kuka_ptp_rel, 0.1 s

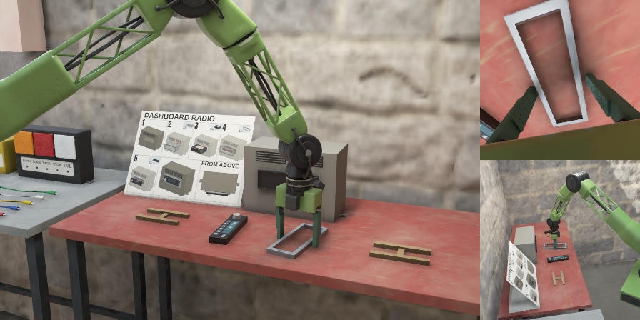R joints 9 53 97 0 30 -40, 899 -139 13, 0 0 -100, 52 -86 0, 92. Torso joints 711. Base. Camera 216 -1210 550, 42 87 -25, 90 -44 -1

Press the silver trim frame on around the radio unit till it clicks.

GRIP(62.7)
